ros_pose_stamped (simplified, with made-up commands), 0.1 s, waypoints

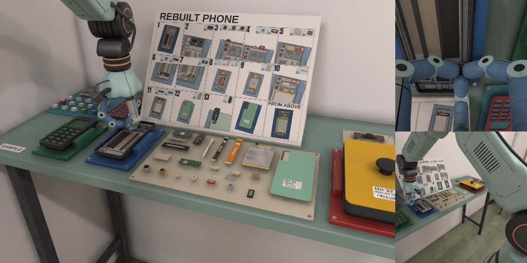R 528 119 26, 1 1 -100, 44 90 1, 6, tips 0 -11 132, 9 5 133, -9 5 133. Camera -39 -345 397, 79 38 -48, 42 -91 -2
pose: {position: {x: 0.5280, y: 0.1192, z: 0.0260}, orientation: {x: 0.226, y: 0.974, z: 0.005, w: 0.003}}
gripper: {position: 0.0057}
thumb: {thumb_x: 0.0000, thumb_y: -0.0112, thumb_z: 0.1322}
index: {index_x: 0.0092, index_y: 0.0054, index_z: 0.1325}
middle: {middle_x: -0.0092, middle_y: 0.0054, middle_z: 0.1326}

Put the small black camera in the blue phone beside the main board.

pose: {position: {x: 0.5279, y: 0.1192, z: 0.0258}, orientation: {x: 0.226, y: 0.974, z: 0.005, w: 0.003}}
gripper: {position: 0.0131}
thumb: {thumb_x: 0.0000, thumb_y: -0.0152, thumb_z: 0.1322}
index: {index_x: 0.0122, index_y: 0.0074, index_z: 0.1325}
middle: {middle_x: -0.0122, middle_y: 0.0074, middle_z: 0.1326}
